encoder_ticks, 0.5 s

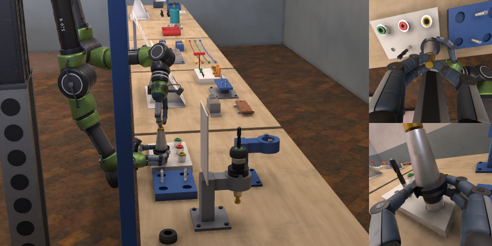R joints 21 -1 28 92 -93 -55, 386 -105 874, 87 49 -4, 48 -86 -14, 51, tips 0 -38 145, 12 35 146, -12 26 146. L joints -38 6 93 36 -85 112, 390 -105 991, 0 2 -100, -31 -95 -2, 7, tips 0 13 143, 12 -10 146, -12 -11 145. Torso joints 827. Base. Camera 152 -1965 1640, 16 93 -33, 98 -18 -1
2284,2038,2369,3090,989,1417,51,0,-38,145,12,35,146,-12,26,146,1610,2116,3107,2460,1086,3318,7,0,13,143,12,-10,146,-12,-11,145,827,0,0,2048

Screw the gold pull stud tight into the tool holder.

2284,2037,2371,3091,988,1420,36,0,-7,137,12,6,139,-12,2,137,1612,2208,2988,2488,787,2902,0,0,3,139,12,0,142,-12,-4,142,827,0,0,2048
